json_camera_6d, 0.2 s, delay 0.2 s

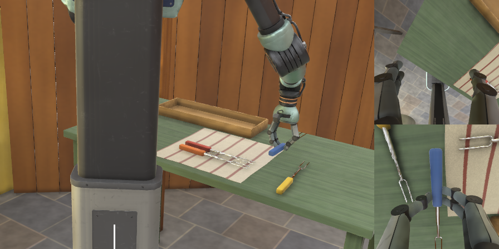R 330 71 1639, -6 94 34, -81 -24 53, 14, tips 0 -15 145, 12 16 146, -12 16 147. L -242 -202 1778, -6 94 33, 100 5 5, 126, tips 0 75 145, 12 -74 147, -12 -74 147. Base. Camera 660, 6 -94 -34
{"right": {"position": [0.330, 0.071, 1.639], "rotation": [-0.578, 0.246, -0.778, -0.814, -0.239, 0.529], "gripper": 0.014, "thumb": [0.000, -0.015, 0.145], "index": [0.012, 0.016, 0.146], "middle": [-0.012, 0.016, 0.147]}, "left": {"position": [-0.242, -0.202, 1.778], "rotation": [-0.029, -0.335, 0.942, 0.998, 0.046, 0.047], "gripper": 0.126, "thumb": [0.000, 0.075, 0.145], "index": [0.012, -0.074, 0.147], "middle": [-0.012, -0.074, 0.147]}, "base": [0.000, 0.000, 0.000]}

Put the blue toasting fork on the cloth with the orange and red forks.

{"right": {"position": [0.269, 0.022, 1.626], "rotation": [-0.815, 0.152, -0.559, -0.577, -0.304, 0.758], "gripper": 0.000, "thumb": [0.000, 0.007, 0.135], "index": [0.012, -0.001, 0.139], "middle": [-0.012, -0.003, 0.139]}, "left": {"position": [-0.242, -0.202, 1.777], "rotation": [-0.029, -0.335, 0.942, 0.998, 0.046, 0.047], "gripper": 0.126, "thumb": [0.000, 0.075, 0.145], "index": [0.012, -0.074, 0.147], "middle": [-0.012, -0.074, 0.147]}, "base": [0.000, 0.000, 0.000]}
